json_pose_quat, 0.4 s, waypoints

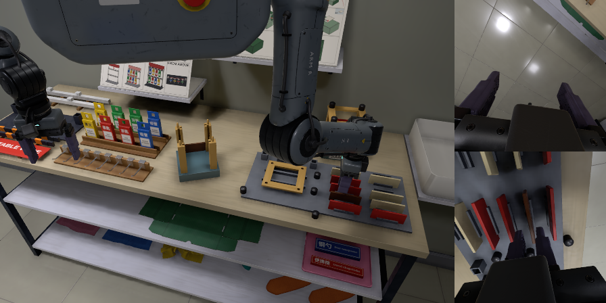R 132 -484 860, 0 0 -100, -92 40 0, 20. L 150 320 1050, 0 0 -100, 0 -100 0, 94. Base. Camera -544 -45 1555, 79 -9 -61, -12 -99 -1
{"right": {"position": [0.132, -0.484, 0.860], "rotation": [0.003, -0.548, 0.837, 0.001], "gripper": 0.020}, "left": {"position": [0.150, 0.320, 1.050], "rotation": [0.000, 1.000, 0.000, 0.000], "gripper": 0.094}, "base": [0.000, 0.000, 0.000]}

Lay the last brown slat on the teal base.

{"right": {"position": [0.128, -0.487, 0.827], "rotation": [0.000, -0.548, 0.837, 0.001]}}
